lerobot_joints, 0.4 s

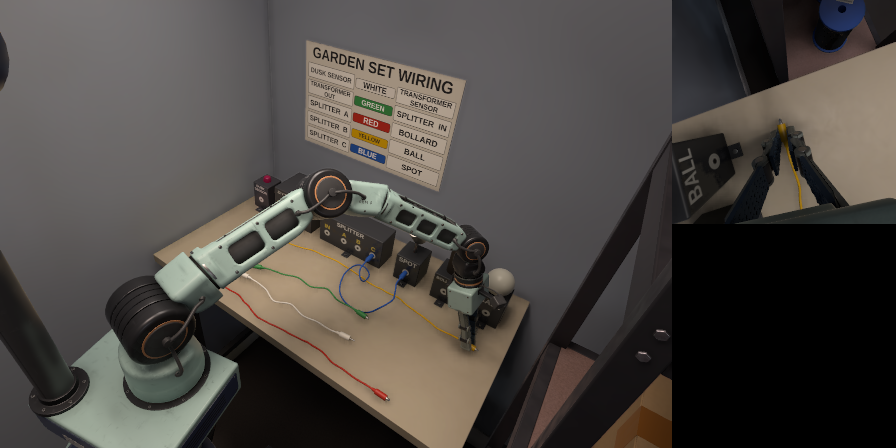R joints 23 68 -41 62 30 53 50, 482 -507 27, -8 -25 -96, -96 29 0, 13. Torso joints 345. Base. Camera -257 -420 857, 74 29 -60, 40 -91 6
{"j1.pos": 23.2, "j2.pos": 68.1, "j3.pos": -41.0, "j4.pos": 62.1, "j5.pos": 29.8, "j6.pos": 53.1, "j7.pos": 50.2, "grip.pos": 9, "t1.pos": 344.8, "forward.pos": 0.0, "left.pos": 0.0, "turn_left.pos": 0.0}

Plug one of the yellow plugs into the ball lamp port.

{"j1.pos": 23.8, "j2.pos": 64.6, "j3.pos": -38.4, "j4.pos": 65.9, "j5.pos": 28.5, "j6.pos": 49.6, "j7.pos": 40.0, "grip.pos": 0, "t1.pos": 344.8, "forward.pos": 0.1, "left.pos": 0.0, "turn_left.pos": 0.0}
